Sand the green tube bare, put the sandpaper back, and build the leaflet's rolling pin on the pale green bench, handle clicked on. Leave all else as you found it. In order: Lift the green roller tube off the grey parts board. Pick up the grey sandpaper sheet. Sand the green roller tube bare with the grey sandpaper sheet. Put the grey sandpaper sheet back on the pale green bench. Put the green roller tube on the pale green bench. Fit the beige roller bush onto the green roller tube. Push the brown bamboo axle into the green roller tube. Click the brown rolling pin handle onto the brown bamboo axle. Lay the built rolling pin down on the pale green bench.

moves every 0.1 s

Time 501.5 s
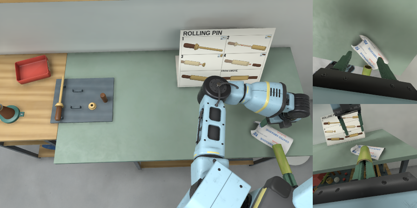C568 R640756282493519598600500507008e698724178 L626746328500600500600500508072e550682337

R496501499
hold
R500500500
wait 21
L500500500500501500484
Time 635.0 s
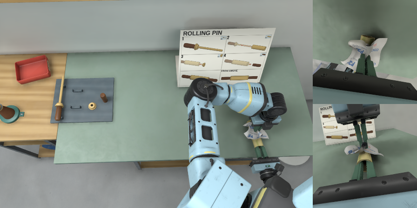C568 R618762311493520598599494508011e678733209 L615759323502598482600499508003e539687337

L500499468
R501499502
hold
R501499502
hold
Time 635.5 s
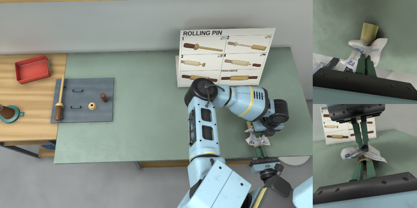C568 R618762312492519598599493509011e678733209 L615758318502598482600499508004e540687337

hold
R501499502500500498500 L499501478
R500499502500500497500 L500498464
R500499502500500497500 L498503488e502499500
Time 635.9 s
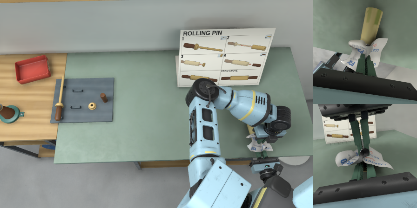C568 R617762312493519598599491509011e678733210 L615757311502598482600499508003e541687337

R501499502500499496500 L496509525
R501499502500499496500 L495513546
R500499501500500496500 L495514549
R500499500501500497500 L494514548
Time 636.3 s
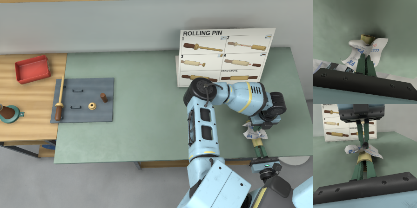C568 R617762312493520598598484510011e678732211 L614759328502598481600500507003e539686337

R500500500501499497500 L495513541
R500500500501499496500 L498507508
R499500500501499496500 L500501473
R499500500501499496500 L501497453e500499500
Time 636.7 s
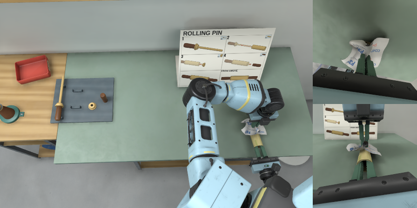C568 R617762312492519598597480511011e679731211 L613760331502598482600500508003e538687337

R499500500500499496500 L502496449
R500500501500499496500 L502496449
R500500501500500497500 L501497456
R499500501500500497500 L499503488
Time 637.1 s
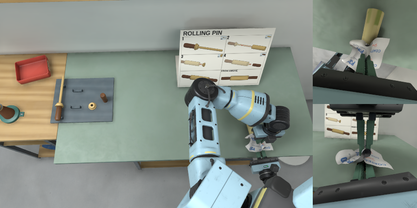C568 R617762312493519598596474512007e679731212 L614756310502598482600499507004e540686337

R500500501500499496500 L497509524
R499499501500499496500 L495512545
R499499501499499497500 L495513548
R499499500500499497500 L495514549
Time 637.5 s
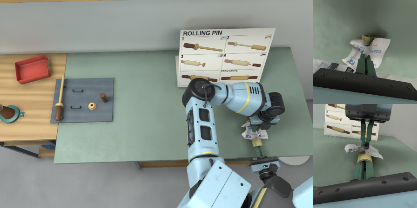C568 R617762312493519598594469513007e679730213 L612759328501598481600500507004e538687337

R499500500500499496500 L496513542e501500500
R499500500500499496500 L499507509
R499500500501499497500 L502501473
R499501500501499497500 L503497452
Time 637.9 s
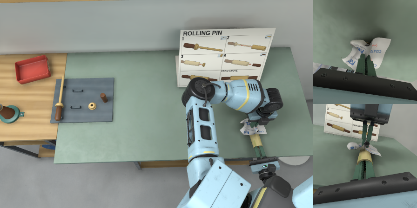C568 R616762312493519598592464513007e679730213 L612760328501598482600500508004e538686337

R499500501500499496500e501496505 L503496448
R499500501500498496500e502495506 L502496448
R499500501500498497500 L502497456
R499500501500499497500 L500502489
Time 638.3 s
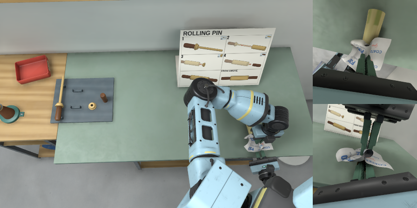C568 R616762312493519598590459514007e679729214 L613757311502598482600500508003e539686337

R498499501500499496500 L497508524
R498499501500499496500 L496512545
R498499501500498497500 L496513549
R498499500500498497500 L497513548e499500500
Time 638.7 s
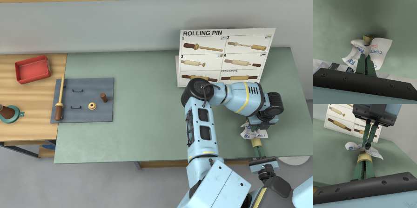C568 R616762312493519598587454515007e679728215 L611760328501598481600500507004e537687337

R498500500500498497500 L497512541e502500500
R498500499500498497500 L499507509e500501500
R498500499501498497500 L501500473e498501500
R498501500501498496500 L502497453e500501500
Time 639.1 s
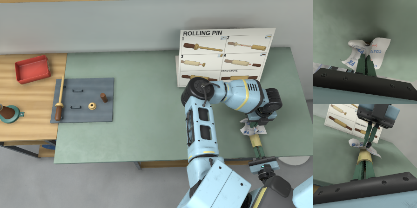C568 R616762312493519598585449516007e680727216 L611760328502598482600500508003e537686337

R498500500500498496500 L501496449
R498500501500499497500 L501495449
R498500501500499497500 L501497456
R499500501500498497500 L499502489
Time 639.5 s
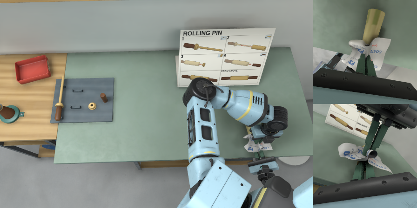C568 R615762311493519598582444516007e679727217 L612757310502598482600499507003e538686337

R499500502500498497500 L497508524
R499499502500499496500 L496512544
R499499500499499496500 L496513548
R499500500499499497500 L495514549
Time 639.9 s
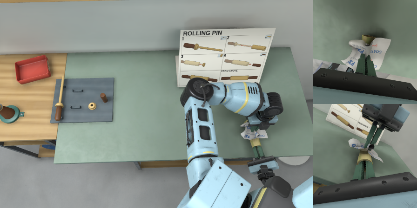C568 R615762312493519598578440517007e679726218 L611759328502598481600500507003e536686337

R499500500500499497500 L495513542
R499501499501499497500 L497507509e500499500
R499501499501499496500 L499500473e499498501
R500500500500498496500 L501497453
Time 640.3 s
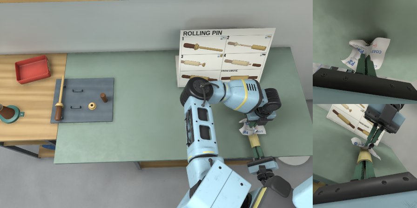C568 R615762312493519598574436517007e679726219 L611760328502598482600499508003e536686337

R500500501500498497500 L501496452
R500500501 L500499469
L499502487
hold
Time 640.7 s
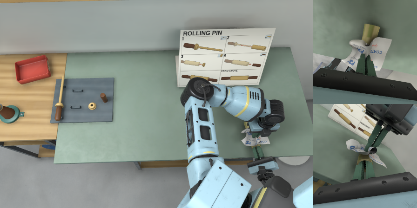C568 R615762311493519598573434518007e680726219 L611758318502598482600499508003e536686337

hold
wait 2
R500499502499500498500 L501500478
R499499502499499497500 L501498465
R500500502500499497500 L499503489
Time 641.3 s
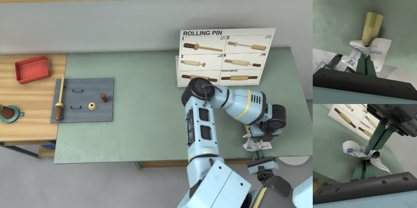C568 R614762311493519598571432518007e680725219 L612757311502598482600499508003e538686337

R499500502500499496500 L497509525
R499499502499499496500 L496512545e494498500
R499499501499499496500 L495513549e496498500
R499500500500499497500 L495514549
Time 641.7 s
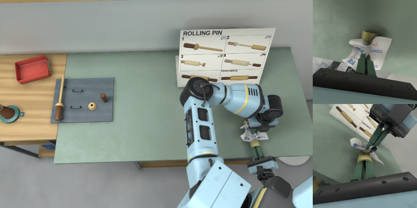C568 R614762312492519598567428519007e680724220 L610759325502598481600499507003e536685337

R499500500500500497500 L495513542
R499500500500499496500 L497507509
R500500500500499496500 L499501473
R500501500500499497500 L501497453
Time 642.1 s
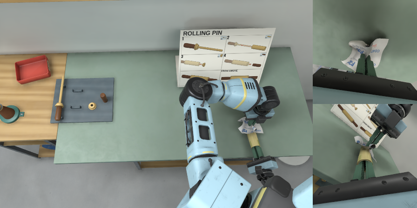C568 R614762312493519598563425519007e680724221 L610760330502598481600499508003e535686337

R500501500500499497500 L502496448
R500500501500499496500 L502496448e507501500
R500500502500499496500 L501497456e508500500
R500500502499499496500 L498503489
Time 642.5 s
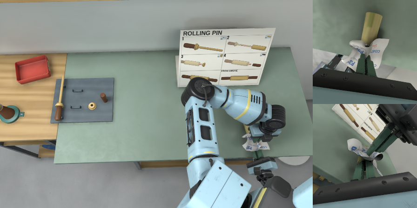C568 R614762311493518598559421519007e679724221 L611757311502598482600499508003e537686337

R500500502499499496500 L496509525
R500500502499500496500 L495512545
R499500501499500497500 L495513548
R499500500499499497500 L496514548
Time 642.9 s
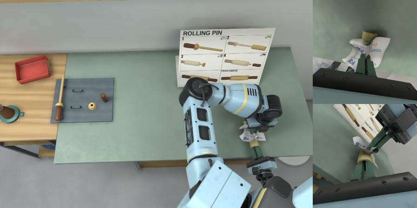C568 R613762312493518598554418519007e679723222 L609759325502598481600500507004e535686337

R499500500499499496500 L496513543
R499500500499499496500 L498507509
R499501500500499496500 L500501473
R499501500500499497500 L502497452e501499500
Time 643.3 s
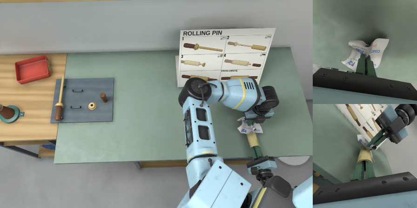C568 R613762312493519598550415520007e679722223 L609760331502598481600500508003e534686337

R499500500500499497500 L502496448e504499500
R500500501499499496500 L502496448e506501500
R500500501499499496500 L501497455
R500500502499499497500 L498503488
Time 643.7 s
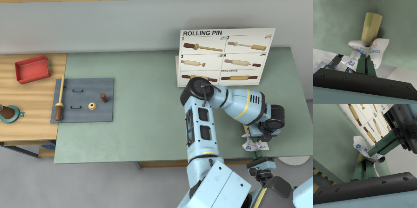C568 R613762311493518598545413519007e679722224 L610757311502598482600499508003e537686337

R500500502499499497500 L496509525
R499500502499499496500 L495512545
R499500501499499496500 L495514549
R499500501499499496500 L495514549
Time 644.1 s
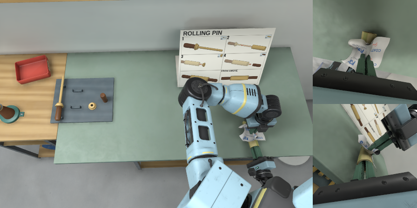C568 R612762312493518598540410520007e679721225 L609759325502598481600499507003e534686337

R499500500499499497500 L495513541
R500501500500499497500 L497507508
R500501500500499496500 L499501473e499499501
R499501500500499496500 L500497453e500498501
